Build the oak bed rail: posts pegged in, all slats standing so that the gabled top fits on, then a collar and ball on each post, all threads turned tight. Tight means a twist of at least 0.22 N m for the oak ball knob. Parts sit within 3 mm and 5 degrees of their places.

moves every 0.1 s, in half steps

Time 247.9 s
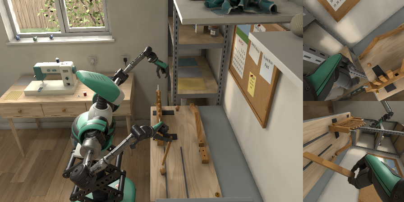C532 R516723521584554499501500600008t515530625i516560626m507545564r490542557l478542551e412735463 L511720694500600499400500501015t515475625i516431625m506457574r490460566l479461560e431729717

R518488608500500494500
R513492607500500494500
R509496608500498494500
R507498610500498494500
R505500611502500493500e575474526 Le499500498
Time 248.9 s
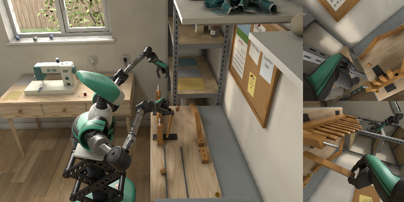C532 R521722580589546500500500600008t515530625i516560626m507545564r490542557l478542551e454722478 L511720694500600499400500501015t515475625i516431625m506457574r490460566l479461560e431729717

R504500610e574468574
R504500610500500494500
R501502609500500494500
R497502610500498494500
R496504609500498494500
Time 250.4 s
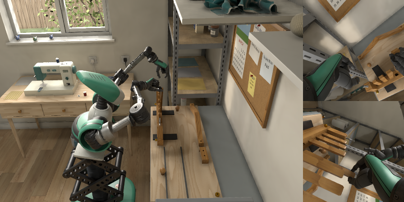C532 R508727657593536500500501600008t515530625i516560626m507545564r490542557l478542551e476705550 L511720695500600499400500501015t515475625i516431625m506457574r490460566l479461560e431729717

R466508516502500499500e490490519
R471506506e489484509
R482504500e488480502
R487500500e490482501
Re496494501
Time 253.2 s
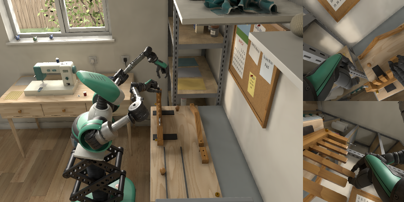C532 R506731660593535503497500600008t515530625i516560626m507545564r490542557l478542551e475704553 L511720694500600499400500501015t515475625i516431625m506457574r490460566l479461560e431729717

R494508500
R492506499499502496500
R489504499500502494500
R487504500499500493500
R490504501499500493500
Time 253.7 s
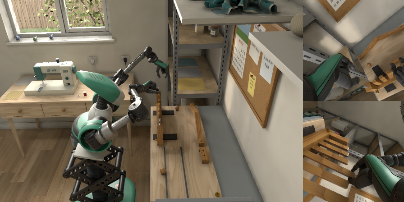C532 R504733660595531502498500600008t515530625i516560626m507545564r490542557l478542551e475704554 L511720695500600499400500501015t515475625i516431625m506457574r490460566l479461560e431729717

R492506499500500494500
R494508500
R497510500
R497510500
R497510500
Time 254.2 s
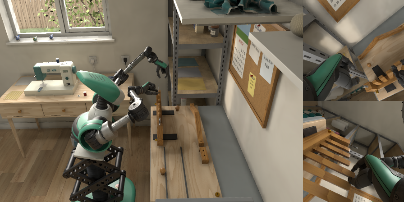C532 R503735660596529502498500600008t515530625i516560626m507545564r490542557l478542551e475705555 L511720694500600499400500501015t515475625i516431625m506457574r490460566l479461560e431729717

R500510500e507514502
R500512500e511524504
R500512500e510522502
R499512498
R499508498
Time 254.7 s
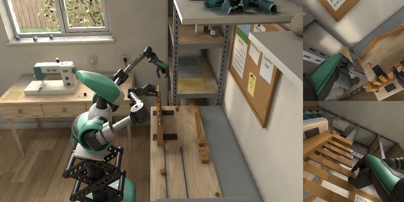C532 R503738661596529502498500600008t515530625i516560626m507545564r490542557l478542551e477709555 L511720694499600499400499501015t515475625i516431625m506457574r490460566l479461560e431729717

R500508500
hold
R500502500
hold
hold
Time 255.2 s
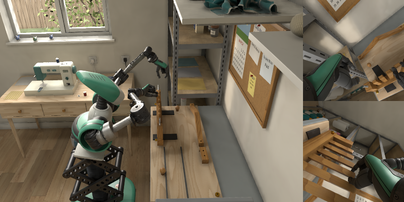C532 R503739661596529502498500600008t515530625i516560626m507545564r490542557l478542551e477709555 L511720694500600499400500501015t515475625i516431625m506457574r490460566l479461560e431729717

R499502498t501505499i500495499 L506504492t500505500i500495501
R496500498t500501500i500499500 L516510481t500511500i500489501
R490498498t500499500i500501500 L531518466t500515500i499485500
R483492496t500498500i500501500 L543526452
R473478484504506505500t500498500i500502500 L557532438
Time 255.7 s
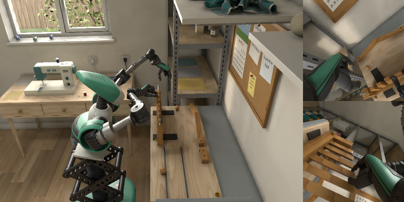C532 R501739660596529502498500600010t515528625i515562626m507545564r490542557l478542551e477709555 L517724688499600499400499501036t515488625i515417626m506457574r490460566l479461560e435729716

R466464469509512508500t501497500i500502500 L565538429
R468452451513518512500i500505499m500500502r500499502l500499502e490468477 L568540423
R480446433516522515500t500501500m500501504r500497503l501498503e492464460 L568542423
R498450420518526518500i500502500m500499506r500499506l501497504e498478452 L568542423
R517462412518528521500m500500504l501499504e506494439 L568540423500498497500
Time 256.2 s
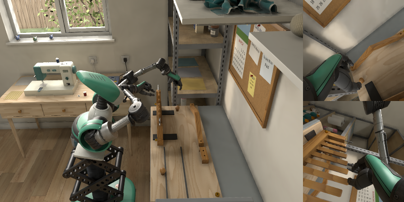C532 R494728646591541491515488598014t515527625i515567626m507545568r490540560l479540554e476703547 L536734668499600499400499500039t515490625i515415625m506457574r490460566l479461560e451730709

R534474408518528521500i500499500m500498505r500499503l500500504e510506431 L568542423
R547480404520528520500m500499504r500500502e509512424 L568540426
R554482404520528520500r500500502l500500502e506516421 L560536435
R556480405517528520500m499500502r500500502e502516422 L548530446
R554476406517528520500r500500502e496514425 L533520461
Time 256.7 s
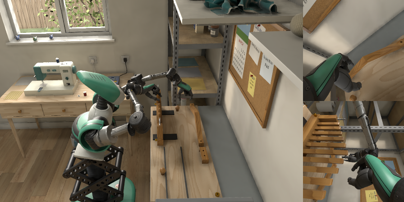C532 R506723620578559479542477588012t515528625i516566626m507543573r490540565l478539559e477706526 L553744650499600500400499500039t515490625i515415625m506457574r490460566l479461560e466731697

R553474408518526518500l501500501 L522512476
R555476408517526517500 L511504488
R558482411516526518500
R563492423517526520500
R570510440518526518500
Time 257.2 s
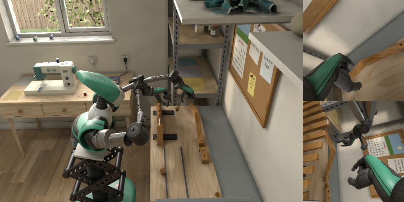C532 R520719596560576474565473571012t515528625i516566626m506543574r490540566l479539560e475712510 L556746647500600500400500500039t515490625i515415625m506457574r490460566l479461560e468731694

R578532462518526518500e505524490
R585552480517526517500e512526508
R589560490517526517500e518534518
R589564493517524517500e519536523
R583562495517522517500e518528527
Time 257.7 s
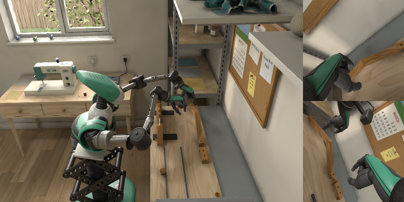C532 R542732589539589476584476548012t515528625i516566626m506543574r490540566l479539560e478720511 L556746647500600500400500500039t515490625i515415625m506457574r490460566l479461560e468731694

R575556496515520514500
R556540497512516508500
R534524500508510506500
R514510501
R503502500
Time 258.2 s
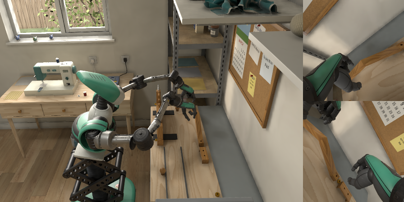C532 R555742588528594481591480536012t515528625i516566626m506543574r490540566l479539560e481724516 L556746647500600500400500500039t515490625i515415625m506457574r490460566l479461560e468731694

R500500500500500497500
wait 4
R498498501
hold
R498498501
hold
hold
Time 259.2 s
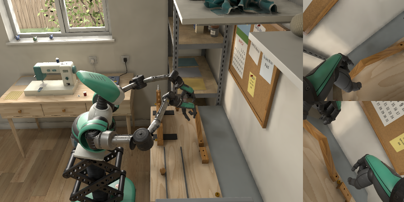C532 R555742589529594481591479535012t515528625i516566626m506543574r490540566l479539560e481725516 L556746647500600500400500500039t515490625i515415625m506457574r490460566l479461560e468731694

B500503500
B500513500
B499527500
B499540501
B499549501
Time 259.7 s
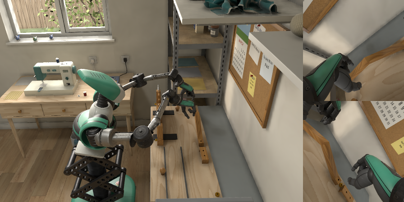C532 R555742598529594481591479535012t515528625i516566626m506543574r490540566l479539560e481725526 L555746656500600500400500500039t515490625i515415625m506457574r490460566l479461560e468731704

B499553501
B498551501
B498545501
R498498494 B499535501
B500522500
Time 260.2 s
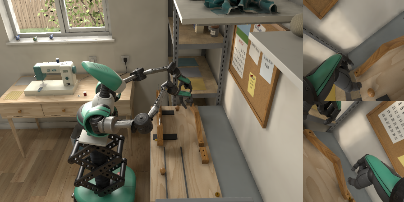C532 R554742625529594480591479536012t515528625i516566626m506543574r490540566l479539560e481725552 L554746684500600499400500499039t515490625i515415625m506457574r490460566l479461560e467731729

B500509500
hold
hold
hold
hold
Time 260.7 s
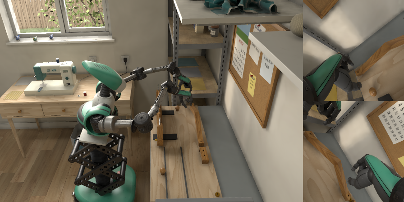C532 R554742626529594481591479536012t515528625i516566626m506543574r490540566l479539560e481725554 L554746684500600500400500499039t515490625i515415625m506457574r490460566l479461560e467731731

hold
hold
hold
hold
hold
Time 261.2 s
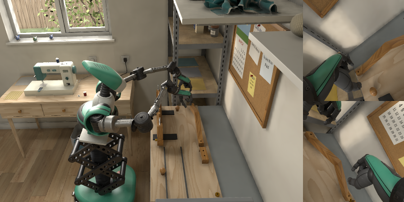C532 R554742627529594481591479536012t515528625i516566626m506543574r490540566l479539560e481725554 L554746685500600500400500499039t515490625i515415625m506457574r490460566l479461560e467731732

R505506493501502502500t500498500i499503500 L506510500
R511518482504506505500t500492500i499508500 L516524500
R524534466511512509500t500487500i499513500 L530546498
R533546453513518512500t500484500i500516500 L543564495
R542558441516522515500 L551580496
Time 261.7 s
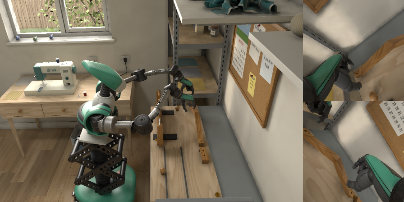C532 R558748620522596485595483527030t515516625i515579626m506543574r490540566l479539560e481728552 L560755685500600499400500499039t515490625i515415625m506457574r490460566l479461560e469734729

R546568434518524518500 L554586496502500499500
R549572432518526518500 L546580498
R545568435517524517500 L536566499
R535560449513520515500e500520497 L521546500e505512490
R527552461509514511500e500514500 L508528501
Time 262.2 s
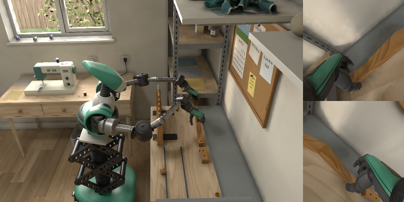C532 R569767604503600498600497504040t515509625i515585626m506543574r490540566l479539560e480737549 L572774684500600500400500499039t515490625i515415625m506457574r490460566l479461560e473741723

R515536477505508506500 L501512502
R505522490
R500510497500502500500
L499498498
hold
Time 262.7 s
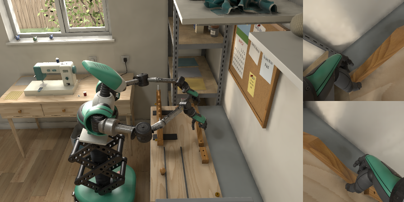C532 R571773601501600500600499500040t515509625i515585626m506543574r490540566l479539560e480739549 L572776684500600500400500499039t515490625i515415625m506457574r490460566l479461560e473741723

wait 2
R500510500t500504500i500496500 L500512500t500494500i500505500
R501524502502500499500 L501526502
R500540503i500496500 L500540503i500505500
R500546503t500503500i500495500 L500544503t500496500i500505500
R500538500t500503500i500495500 L498538501i500505500
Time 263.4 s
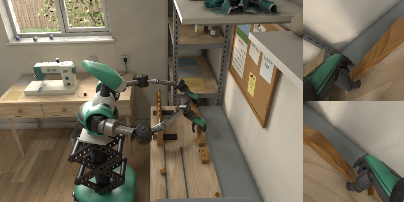C532 R572780602501600501600499500033t515513625i515580626m506543574r490540566l479539560e480743549 L572783684500600500400500499030t515484625i515421625m506457574r490460566l479461560e473745724

R500522500i500495500 L500522500t500497500i500505500
Rt501504500i500494500 L500508500t500496500i500505500
Rt501504500i500494500 Lt500496500i500505500
R500498500t500504500i500494500 Lt500495500i500505500
Rt500505500i500494500 Lt500495500i500505500
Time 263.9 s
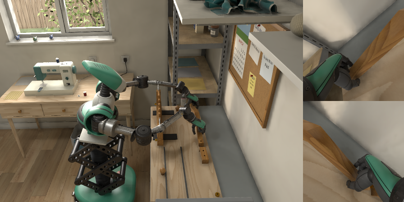C532 R572783602501600501600499500024t515518625i515572626m506543574r490540566l479539560e480744549 L572786684500600500400500499021t515479625i515429625m506457574r490460566l479461560e473746724

Rt500505500i500493500 Lt500495500i500505500
Rt500506500i500499500 Lt500495500i500505500
R498494501t500506499i500500499 L500494500t500497499i500503499
R498488501t500501499i500498499 L497488500t501491498i502509498m500500499r500500498l500500498
R494478500t500506499i500489498r500500499l500500499 L494478500t501485496i502515496m500500497r500500497l501500497
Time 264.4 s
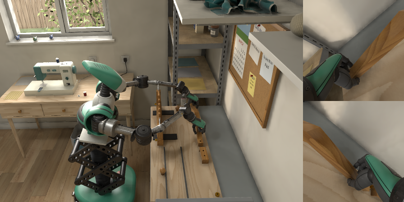C532 R572782602501600501600499500017t515524624i515569625m506543574r490540566l479539560e480744549 L572786684500600500400500499016t515476625i515432625m507457574r490460566l479461560e473746724

R487468500t501511497i502483496m500500497r500500497l500500497 L487466500t501483495i502517495
R479454500t501517496i502480495 L477452501t501482495i502517495m500500497r500500497l501499497
R470442502i502483495m501500497r500500497l501500497e493476482 L470442502m500500497r500500497
R460434503t501518496m501500497r500500497l501500498e490470477 L460434503m500500497l500500498
R452430502m500500497l501500498e489470475 L451432505m500500497r500500497l500500498
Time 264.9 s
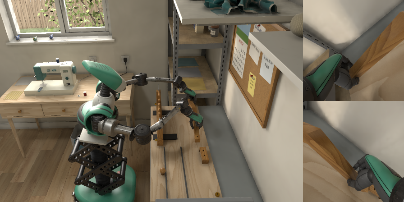C532 R566770602502600501600498500015t515524624i515565626m507543570r490540562l479539556e479738545 L566773685501600500400501499015t515474624i515433625m507456569r490460561l479460555e470742728

R446430501m500500497r500500497l500500498e489474475 L446430504
R444428503e489472478 L444428503t502483496m500500497r500499497l500499498e477472528
R444430503i503483495m500500497r500501497l500500498 L444430503e477472525
R444426503 L444428503m500500497r500499498l500499498e478474521
R442428503 L443428504e482478518
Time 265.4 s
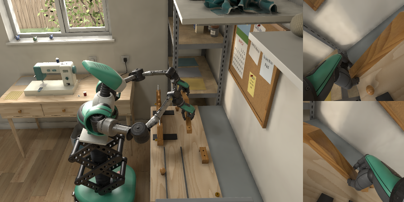C532 R551752603502600501600498500015t515524625i515565626m507543566r491540558l479540553e475731539 L551755685501600500400501499015t515475624i515433625m507456565r490459558l478459553e464735736

R442428503m500501498r499501499l500501499 L443428504e480476517
R444428503 L443428504m500499499r500499499l500499499
R444426503 L443426504
R442436503m500501499r500501499l500501499 L443434504
R442438503 L442438503r499499499
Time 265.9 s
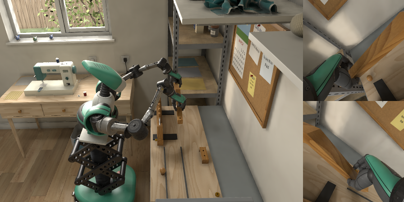C532 R536733604502600501600498500016t516524625i515566626m507544563r490541557l478541552e473724537 L536737686501600500400501499015t515475624i515433625m507455563r490458556l478458551e459729740

R438450501 L436448502
R432462500r500502499e488480489 L432460503
R426474500e477470480 L426474503e469488522
R423486500e472468477 L425484501
R426494500e469470473 L426494500
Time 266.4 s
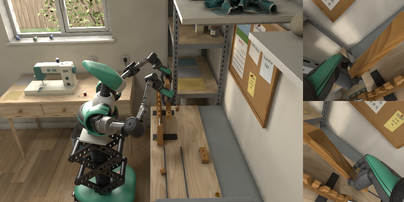C532 R517725605502600501600498500016t516524625i515566626m507545563r490543556l478541551e468717533 L518728687501600500400501499015t515475624i515433625m507455563r489458556l478458551e451726745

R433502499e472476477 L433502499
R448504497e480486483 L448506500
R462504498e484488487 L460504500
R476504500e485488489 L474504501
R486504499e489490493 L486504502
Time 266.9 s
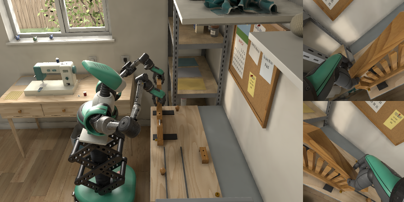C532 R504726605501600501600499500016t516524625i516566626m507545563r490543556l478541551e462713528 L505729687501600500400501499015t515475624i515433625m507455563r489458556l478458551e445727749

R494500500e495494497
hold
L500498500
hold
hold
R503498500497498500500 L498500501
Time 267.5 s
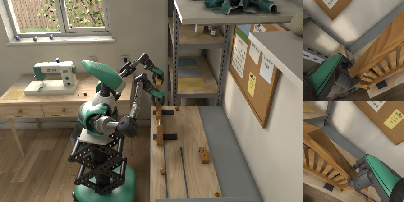C532 R504727605501600500600499500016t516524625i516566626m507545563r490543556l478541551e462712528 L504730687500600500400500499015t515475624i515433625m507455563r489458556l478458551e444727749

R506498500 L498506501497498500500
R506500500497498500500 L498510501
R503504500 L498510501497498500500
R500506500 L498510501
R500508500 L500510500
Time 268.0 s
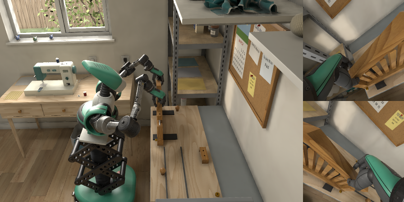C532 R505728605501600499600499502016t516524625i516566626m507545563r490543556l478541551e462712528 L504733687500600498400500498015t515475624i515433625m507455563r489458556l478458551e442728750

R499510498 L500510500
R499510498 L500510500
R500510500 L498510501
R500510500 L498510501
R500510500 L498510501
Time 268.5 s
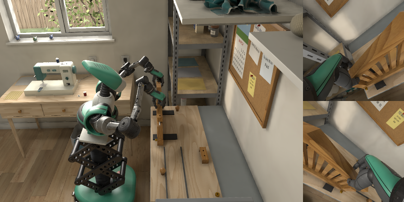C532 R505731605501600499600499502016t516524625i516566626m507545563r490543556l478541551e463714528 L504736687500600498400500498015t515475624i515433625m507455563r489458556l478458551e441729751

R499510498 L500508500
R499510498 L500508500
R500508500 L500510500
R500508500 L498510501
R500510500 L498510501
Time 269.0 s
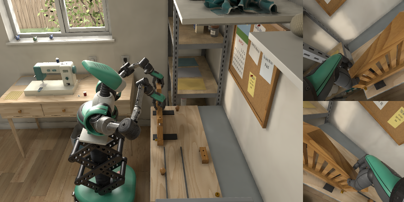C532 R505734605501600499600499502016t516524625i516566626m507545563r490543556l478541551e463715527 L504739687500600498400500498015t515475624i515433625m507455563r489458556l478458551e440730752

R499510498 L500510500
R499510498 L500510500
R499510498 L500510500
R500510500 L498510501
R500510500 L498510501
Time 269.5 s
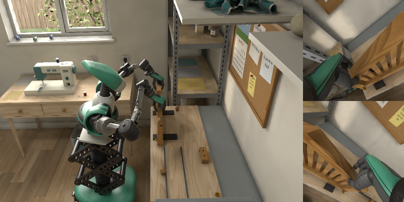C532 R505737605501600499600499502016t516524625i516566626m507545563r490543556l478541551e463716526 L504742687500600498400500498015t515475624i515433625m507455563r489458556l478458551e439731752

R499510498 L498510501
R499510498 L500508500
R497510500 L500508500
R498508501 L498510501
R500506500 L498508501
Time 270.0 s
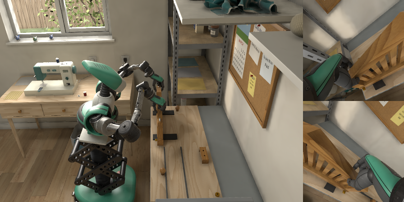C532 R505740605501600499600499502016t516524625i516566626m507545563r490543556l478541551e463718526 L504745687500600499400500498015t515475624i515433625m507455563r489458556l478458551e438732753

R500504500 L498506501
R499502498
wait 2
Rt500515496i502486496 L500500500t500486496i502515496r500499500
R500500500t500506499i501494499 Lt500494499i501506499
R500498500t500499500i500501500 L500498500t500501500i500499500r500501500
R500496500t500499500i500501500 L500496500t500501500r500501500
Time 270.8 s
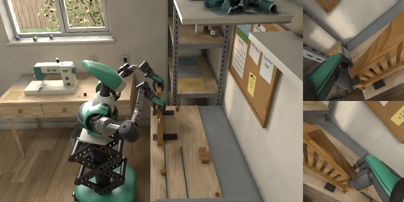C532 R505740605501600499600499501018t516523625i516567626m507545563r490543556l478541551e463718526 L504745687500600499400500498017t515476625i515432626m507455563r490458556l478458551e438732753

R500488500t500498500i500502500 L500490500t500501500i500498500
R502478499t500498500i500502500e496486501 L500478500t500502500i500498500
R510462497500502500500t500496500i500504500m500500501 L506460498499496498500t500504500i500496500m500500501
R525448492500504500500t500492500i500509500m500499505r500499502l500499504 L514444498500492500500t500507500i500492500m500501505r500502503l500500503
R552446484500508500500t500494500m500498507r500498506l500499503 L530430495500486500500m500500506r500501506l501502505
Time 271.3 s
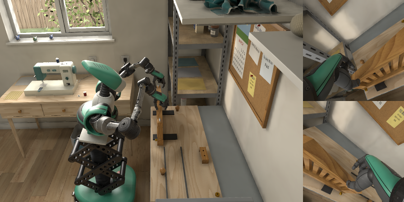C532 R509731604501600499600499499028t516516625i516574626m507544566r490543557l478541553e463715527 L506735687501600498400500494026t515482625i515425626m507456566r490460558l478458553e442730751

R574456479500510500500t499498500m500499508r500498504l501498506 L545426491500480500500i500496500m500500506r500501505l501502506
R589474474500512500500m500500506r500498506l501499504 L562436486500476500500m499500506l500501503e569462452
R592494472502514499500r500499505l500500503e513498518 L576456485503474500500r500500502l500500502e564460443
R583524474500514497500l500500502 L586484484503472500500m500500503r500500502l500500502
R566548478500514497500m500500501r500500502 L585510483502474499500
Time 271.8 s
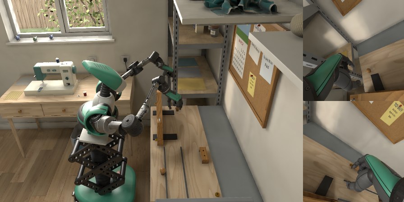C532 R531730597500600499599499488030t515516625i516577626m507544573r490540565l478539558e466714532 L525724683500600499404500471029t515484625i515423626m506456573r490460563l478460558e460721737

R548580483502514499500r500500501 L575546486502474499500m500500501r500500502
R538596489502512499500l501500501 L562568489502474499500r500500502l501501501
R529600491499512498500e505538490 L543580492500476497500r500500502
R523590493499510498500e503526495 L529578494499478498500
R516566497502508499500e504520499 L516560497500484500500
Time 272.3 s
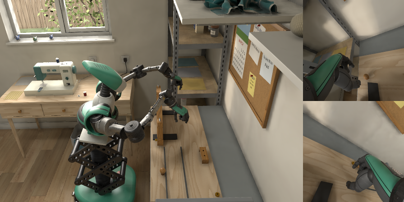C532 R540754594500600499597499477030t515516625i516577626m507544574r490540566l479539559e469723531 L538742681500600499413500451029t515484625i515423626m506456574r490460566l479461559e467726731

R509542498502506499500 L510538499500490500500
R503520497 L504518499
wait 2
L498500501
R500498500
Lt500503501i500496501
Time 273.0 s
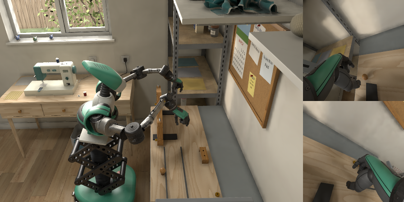C532 R541758594501600500597499475030t515516625i516577626m507544574r490540566l479539559e469725531 L539745681500600499414500448029t515484625i515423626m506456574r490460566l479461559e468728730

Lt500511501i500487501
Lt500521500i500478499
Lt500523498i500477497
Lt500517497
hold
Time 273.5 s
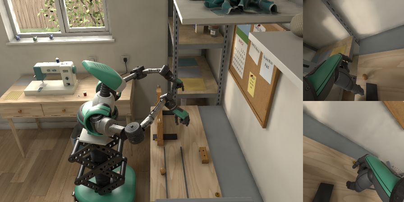C532 R541758594501600500597499475030t515516625i516577626m507544574r490540566l479539559e469725531 L539745681500600499414500448068t515509624i515396624m506456574r490460566l479461559e468728730

hold
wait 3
Ri499501500
Rt500495501i499507501
Rt500486501i499516501
Rt500478499i500523498
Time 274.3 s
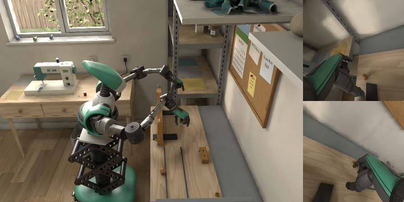C532 R541758594501600500597499475039t515510626i515585627m507544574r490540566l479539559e469725531 L539745681500600499414500448071t515512623i515395624m506456574r490460566l479461559e468728730

Rt501478497i501520496
Ri501512497
hold
Rt500497500
hold
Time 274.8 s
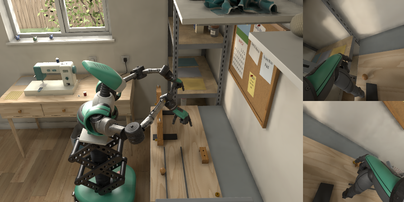C532 R541758594501600500597499475072t516488623i515606624m507544574r490540566l479539559e469725531 L539745681500600499414500448071t515512623i515395624m506456574r490460566l479461559e468728730

hold
R500500500 L500500500
R500502500 L500502500e497490500
Re496490501 Le493486501
Re494480502 Le488480502
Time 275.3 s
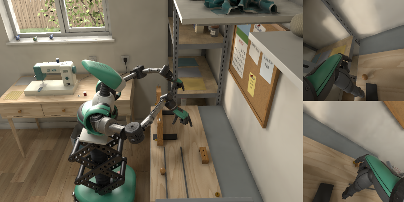C532 R541758594501600500597499475072t515488623i515606624m507544574r490540566l479539559e469724531 L540746681500600499414500448071t515512623i515395624m506456574r490460566l479461559e467727730

Re491476502 L497502500e488476502
Re491474502 Le488474502
Re491474502 Le487474500
R500502500e491476502 L500500500e487476500
R498498501e493478504 Le490478501
